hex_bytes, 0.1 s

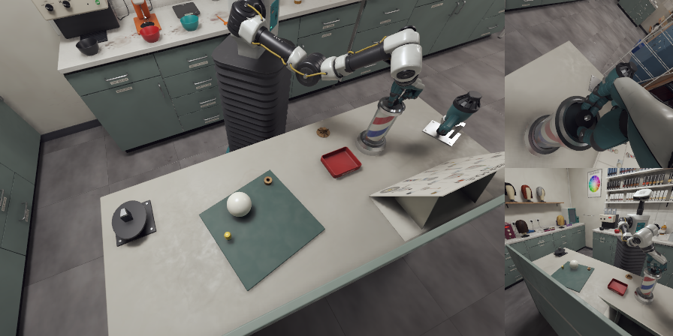R 491 591 687, 0 100 0, 83 0 56, 23, tips 15 29 124, 24 68 125, 6 66 125, -10 40 65, -21 39 59. Base. Camera 841, -3 82 57, 100 4 0

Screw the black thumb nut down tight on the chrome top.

8038037FF7FD7FEA44EEA80080080080080080080080080080080080080C8047F9800800800
